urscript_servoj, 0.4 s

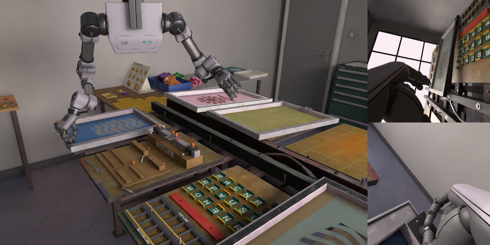R joints -43 11 114 -28 -52 71, 207 -384 39, 0 1 -100, 68 -74 -1, 0, tips 15 36 109, 22 55 110, 5 44 64, -12 42 57, -27 39 52. L joints -24 35 132 -11 -51 4, 426 414 282, 42 53 -74, -90 36 -26, 96, tips 15 12 123, 26 -105 124, 5 -106 125, -16 -106 122, -40 -102 103. Torso joints 707. Base. Camera 1662 -145 668, -90 23 -36, 25 97 0
servoj([-0.7582, 0.1909, 1.9861, -0.4924, -0.9005, 1.2348]) # right
rq_move(255) # right
set_thumb([0.015, 0.036, 0.109]) # right
set_index([0.022, 0.055, 0.110]) # right
set_middle([0.005, 0.044, 0.064]) # right
set_ring([-0.012, 0.042, 0.057]) # right
set_little([-0.027, 0.039, 0.052]) # right
servoj([-0.4168, 0.6092, 2.3066, -0.1858, -0.8975, 0.0645]) # left
rq_move(0) # left
set_thumb([0.015, 0.012, 0.123]) # left
set_index([0.026, -0.105, 0.124]) # left
set_middle([0.005, -0.106, 0.125]) # left
set_ring([-0.016, -0.106, 0.122]) # left
set_little([-0.040, -0.102, 0.103]) # left
set_torso([0.707])
set_base([0.000, 0.000, 0.0000])

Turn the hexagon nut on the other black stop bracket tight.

servoj([-0.4803, 0.0101, 1.8786, -0.6140, -1.5660, 1.8491]) # right
set_thumb([0.016, 0.045, 0.105]) # right
set_index([0.021, 0.046, 0.104]) # right
set_ring([-0.012, 0.042, 0.056]) # right
set_little([-0.027, 0.040, 0.051]) # right
servoj([-0.4152, 0.6074, 2.3070, -0.1835, -0.8989, 0.0618]) # left
set_base([0.000, 0.000, 0.0001])
